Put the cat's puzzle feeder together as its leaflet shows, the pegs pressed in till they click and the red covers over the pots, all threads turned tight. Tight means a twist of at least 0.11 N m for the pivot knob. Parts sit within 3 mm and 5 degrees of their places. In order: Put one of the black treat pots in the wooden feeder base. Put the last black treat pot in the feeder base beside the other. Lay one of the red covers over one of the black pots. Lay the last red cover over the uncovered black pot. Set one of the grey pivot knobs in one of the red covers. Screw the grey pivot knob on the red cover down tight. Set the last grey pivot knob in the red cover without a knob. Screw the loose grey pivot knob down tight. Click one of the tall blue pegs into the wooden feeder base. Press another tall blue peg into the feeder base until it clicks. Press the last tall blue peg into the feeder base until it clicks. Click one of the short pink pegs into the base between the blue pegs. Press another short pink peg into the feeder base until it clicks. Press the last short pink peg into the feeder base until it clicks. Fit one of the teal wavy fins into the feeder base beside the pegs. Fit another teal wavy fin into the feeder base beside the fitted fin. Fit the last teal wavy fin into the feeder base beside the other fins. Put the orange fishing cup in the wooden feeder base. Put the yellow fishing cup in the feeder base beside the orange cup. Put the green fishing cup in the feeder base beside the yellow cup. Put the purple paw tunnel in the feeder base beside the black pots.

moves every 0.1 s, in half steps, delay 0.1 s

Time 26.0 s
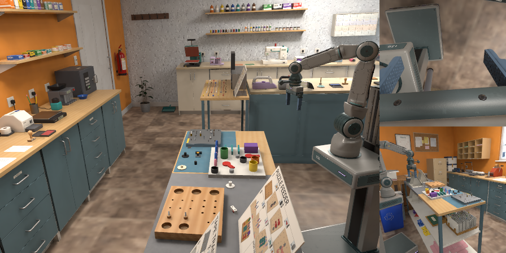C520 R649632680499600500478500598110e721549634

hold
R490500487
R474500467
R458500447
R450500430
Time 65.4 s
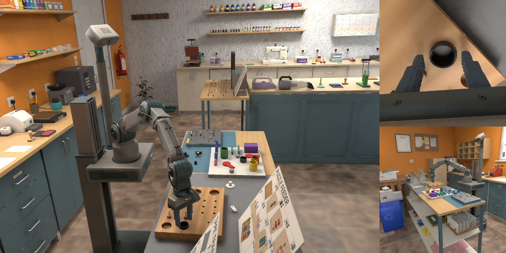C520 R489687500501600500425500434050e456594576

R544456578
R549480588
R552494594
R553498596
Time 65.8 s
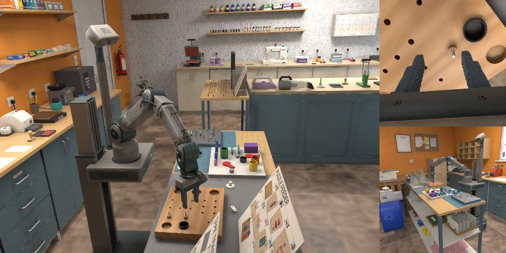C520 R499679517501600500425500434050e460584589

R552498594
R552500594
R553500593
R552500594
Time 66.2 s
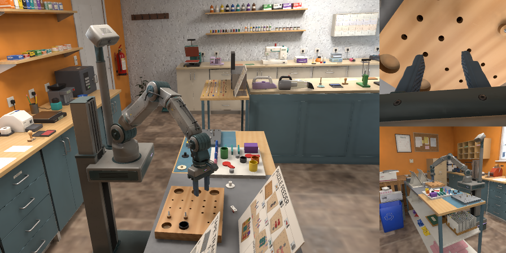C520 R509679535500600500425500434050e463580599

R552500594
R552500594
R552500594
R552500594500500500505
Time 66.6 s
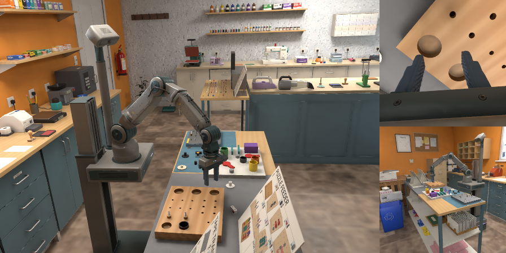C520 R523679558500600500425500434050e467577612

R553498593
R553500593
R553500593
R553500593
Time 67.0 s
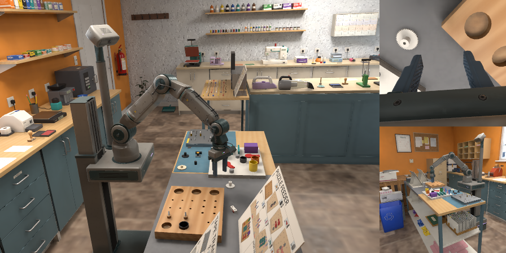C520 R535679578500600500425500434055e471577623

R552500594
R552500594
R553500593
R553500593500502500500
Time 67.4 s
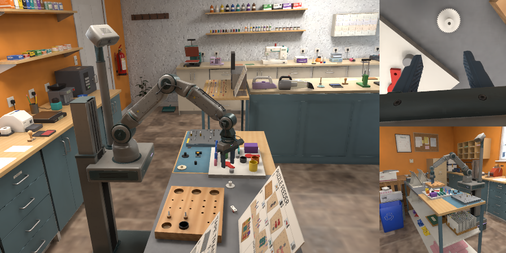C520 R546679599500600500425500434055e475580632

R552500594
R552500594
R552500594
R553500593
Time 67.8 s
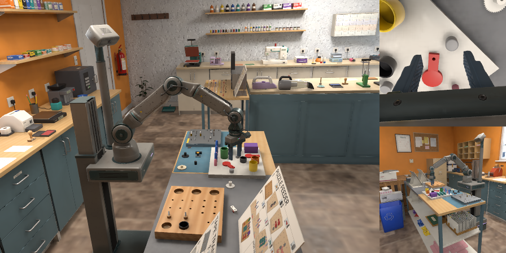C520 R558679619500600500424500435055e481586641

R552502592
R548506584
R536514566
R525518544
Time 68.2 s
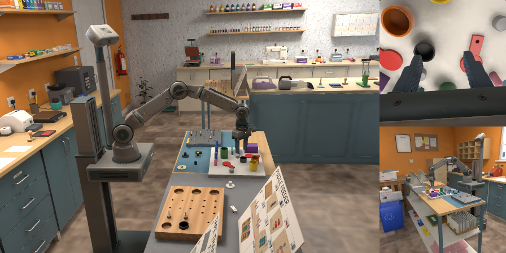C520 R568679637500600500424500435055e485593647

R512512521
hold
hold
hold
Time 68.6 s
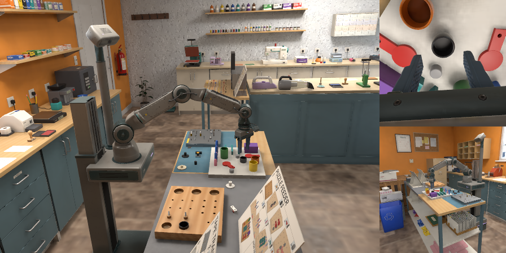C520 R572682643500600500424500435055e488597650

R500526500
R498552501
R498562501
R500552500
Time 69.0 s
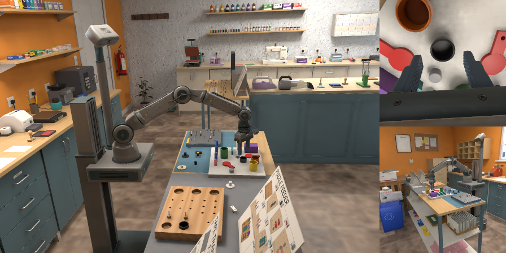C520 R571689643500600500424500435055e489600650

R500530500
R500510500
hold
R499500498500500500478
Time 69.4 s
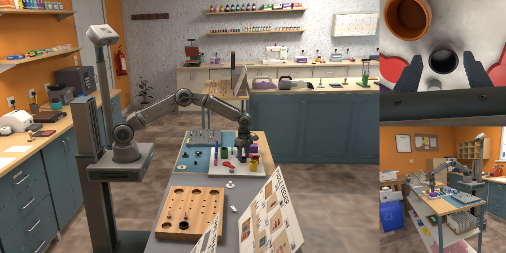C520 R571695643500600500424500435055e490602650

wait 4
R500500500500500500490
hold
hold
R500470500
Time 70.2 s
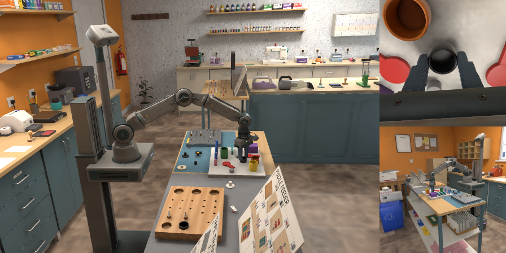C520 R571695643500600500424500435038e490602650

R498440497
R483422478e474452500
R468426456e467442490
R454446435
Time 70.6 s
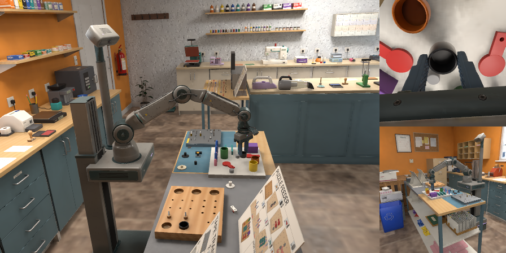C520 R569682640500600500424500435038e485592649

R444472417500502500500
R438490409
R437498410
R438500412498502501500
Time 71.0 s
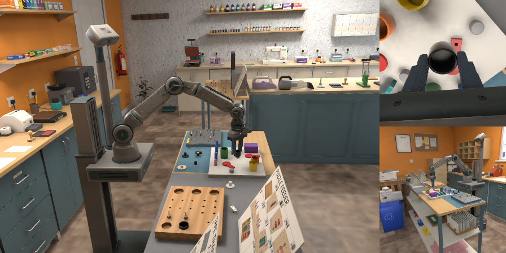C520 R556677622501600500424501435038e477581641

R439500410
R438500409
R437500410
R438500412501502502500
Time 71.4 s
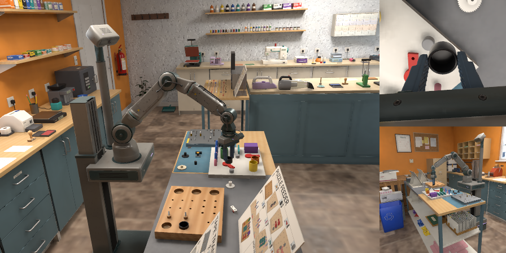C520 R544677605500600500423500436038e472576635

R439500410
R439500410500502500500
R438498412
R438498412500502500500
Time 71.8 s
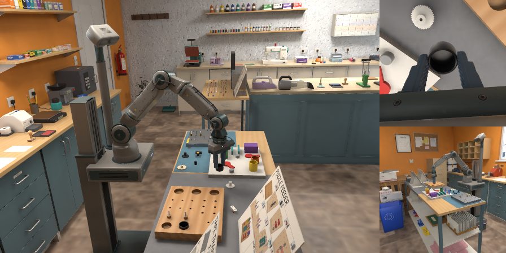C520 R531677585500600500422500437038e467572626

R439500410
R438500409498502501500
R438500409498502501500
R439500410500502500500
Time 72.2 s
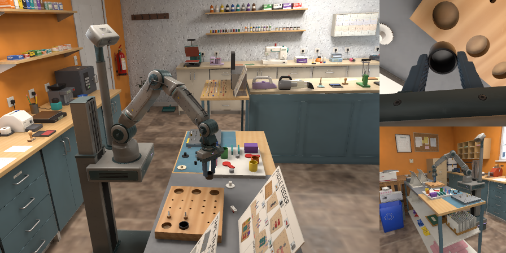C520 R517677566500600500422500438038e462571617

R439500410500502500500
R438500412500502500500
R438500412
R439500410500502500500
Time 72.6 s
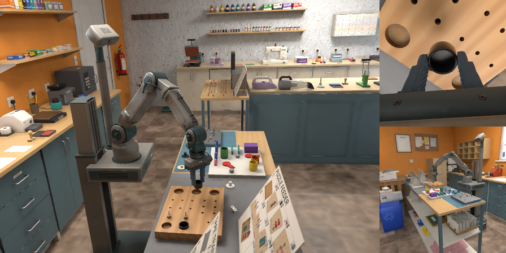C520 R503677546500600500421500439038e458572607

R438500409
R438500409498502501500
R439500410
R439502410500502500500
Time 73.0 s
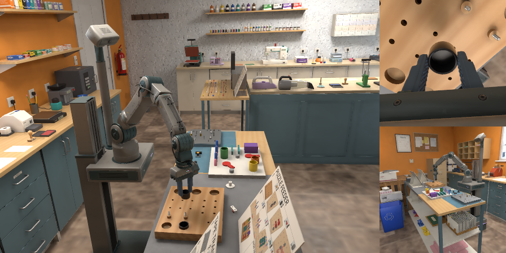C520 R487677524500600500420500440038e453576593

R439506410
R443524418500502500500
R451542429
R470554455
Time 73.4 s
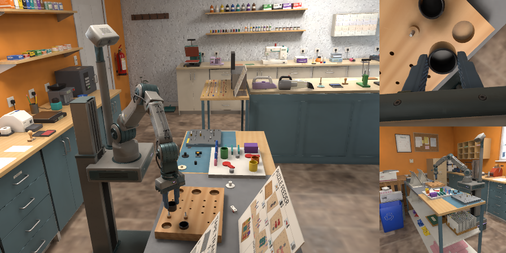C520 R475679508500600500419500441038e450582583

R487552480
R498532497
hold
R500500500
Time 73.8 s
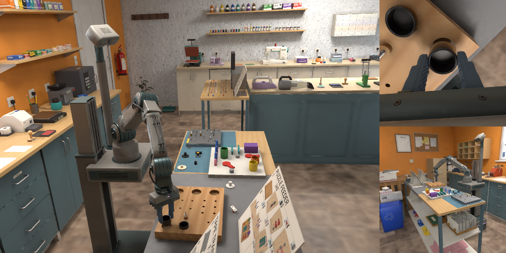C520 R471689501500600500419500441038e449588576

hold
hold
R500504500
R499508498
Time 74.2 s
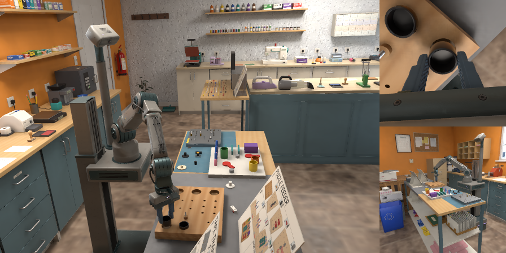C520 R471689501500600500419500441038e449589576

R499510498
R500510500
R501508502
R500506503
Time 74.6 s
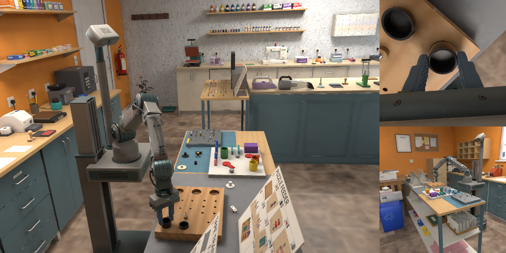C520 R471692501500600500419500441038e450590575

hold
R501502502
R503502500
R502502499
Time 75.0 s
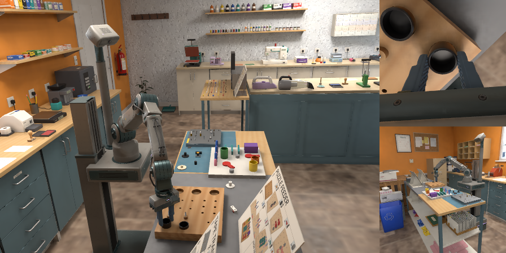C520 R471692501500600500419500441038e450590575

hold
R499500498
R497502500
R498502501
R500504503
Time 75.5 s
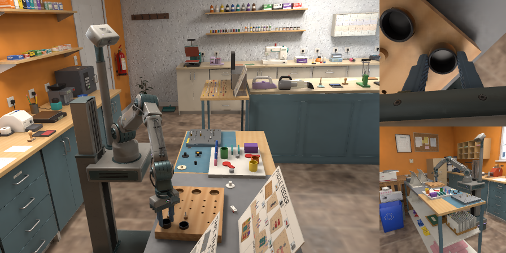C520 R471693501500600500419500441038e450590575

R501508502
R500510500
R500512500
R500508500
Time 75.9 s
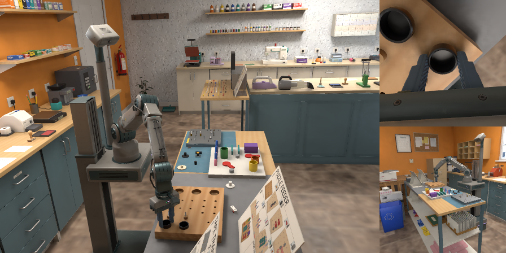C520 R471694501500600500419500441038e450591575

R500504500
hold
hold
R500502500500500500512
hold
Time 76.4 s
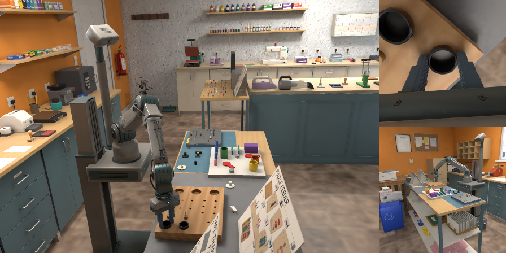C520 R471695501500600500419500441049e450591574

hold
R500500500
R500492500
R500468500
R505440506
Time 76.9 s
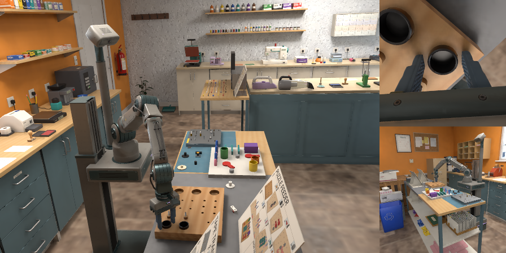C520 R471694501500600500419500441050e450590575

R519428528499496498500
R537434553498492497500e506448556
R551456574498488497500
R560480585496486498500
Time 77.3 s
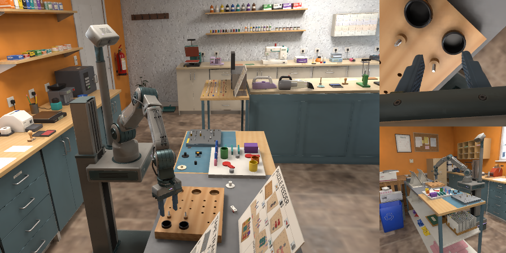C520 R477680509502600498421500438050e451580586

R565494589496486498500
R566498590498484497500
R565500592498484497500
R563500590498486497500
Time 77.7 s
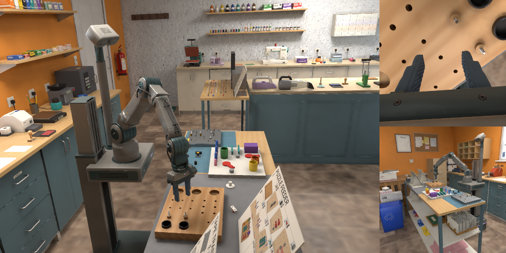C520 R491678528504600496429500429050e454573598

R563500590498486497500
R563500590498486497500
R563500590498486497500
R566500590498486497500
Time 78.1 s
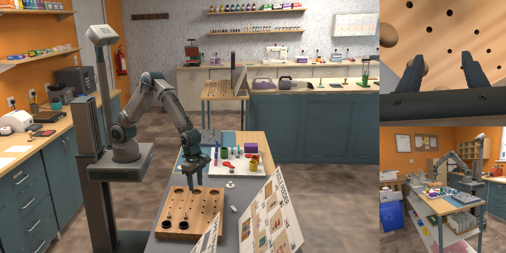C520 R504679545506600494436500423050e456570606

R566500590499484496500
R563500590499484496500
R562498588498486497500
R565498592498486497486
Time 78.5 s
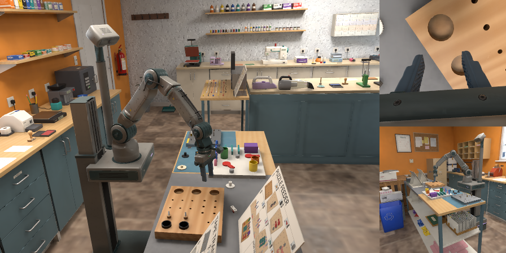C520 R520678567510599494446500416050e459568618

R566500590499486496500
R565500589498486494500
R565500589498486494500
R565500592499486496500
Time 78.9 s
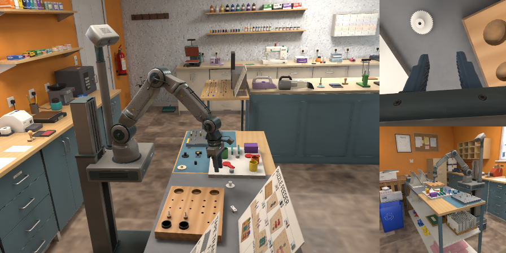C520 R535678587514599493455500410036e464570627

R565500592499486496500
R563498590499486496500
R565500592499484496500
R566500590498484494500
